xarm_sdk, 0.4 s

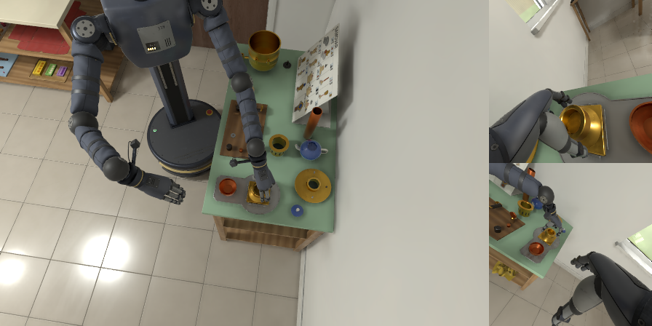R 667 -157 282, 0 0 -100, 51 86 0, 96, tips 15 -12 123, 21 106 124, 4 106 125, -13 107 122, -28 104 102. L 722 193 64, 0 0 -100, -100 1 0, 88, tips 15 5 125, 24 -98 125, 6 -97 126, -10 -41 60, -22 -40 54. Base. Camera 1086 -44 1313, -37 16 -92, 38 93 1
right.set_servo_cartesian([666.6, -157.3, 282.3, -179.9, -0.2, 149.1])
right.set_gripper_position(850)
right.move_thumb(14.9, -12.0, 123.1)
right.move_index(21.1, 105.6, 124.2)
right.move_middle(3.9, 106.3, 125.3)
right.move_ring(-12.5, 106.7, 121.6)
right.move_little(-28.2, 104.4, 102.2)
left.set_servo_cartesian([721.9, 193.2, 64.2, 179.9, -0.3, -90.4])
left.set_gripper_position(775)
left.move_thumb(14.9, 4.9, 124.6)
left.move_index(23.9, -97.9, 125.5)
left.move_middle(6.0, -97.4, 125.7)
left.move_ring(-9.9, -41.2, 59.9)
left.move_little(-21.8, -40.2, 54.4)
base.move(0.0, 0.0, 0.0)

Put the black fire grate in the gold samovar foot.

right.set_servo_cartesian([666.5, -157.4, 282.5, -180.0, -0.2, 149.1])
left.set_servo_cartesian([721.6, 193.0, 79.3, 179.9, -0.2, -90.4])
left.set_gripper_position(780)
left.move_thumb(14.9, 4.4, 124.6)
left.move_index(23.8, -98.4, 125.4)
left.move_middle(6.0, -97.8, 125.6)
left.move_ring(-9.9, -40.9, 64.1)
left.move_little(-21.8, -40.2, 57.4)
